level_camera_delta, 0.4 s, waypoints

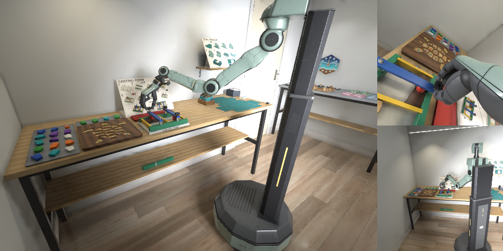R -268 375 1190, -2 100 -1, -89 -2 -46, 24, tips 18 35 148, 30 79 150, 8 78 149, -14 52 67. Base. Camera 488, 1 39 92, 100 -1 0

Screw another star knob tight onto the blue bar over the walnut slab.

R500500499500500500485t504527491i498484495m499486495r500500500 B500500500
